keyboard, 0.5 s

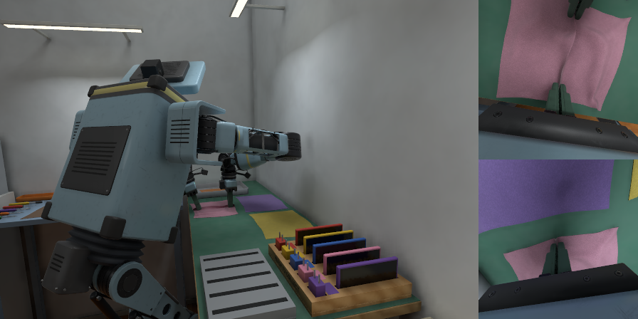R -53 363 1166, 0 100 0, 22 0 -98, 2. L -193 361 1135, 31 95 6, 21 -1 -98, 2. Base. Camera 1176, 0 13 99, 100 3 0

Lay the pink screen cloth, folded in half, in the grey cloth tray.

R> r15 x2 L> r16 x1
